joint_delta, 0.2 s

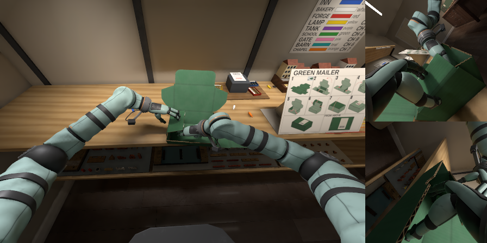R joints 52 44 -50 108 67 -62 -8, 516 -58 878, 48 -4 -88, 13 99 3, 81, tips 12 -12 102, 18 91 103, 3 91 104. L joints 62 37 -43 76 128 -70 -49, 556 26 940, 13 -40 -91, 12 92 -38, 56, tips 13 -8 105, 18 -78 105, 4 -75 105. Torso joints 237. Base. Head -3 39. Camera 148 -4 1362, 69 -4 -73, -5 -100 1

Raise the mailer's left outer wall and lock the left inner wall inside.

R539563515489660485464500t501499500i500501500m500500500 L499495497494495502497493t500506500i500502500m500498500 B500500500
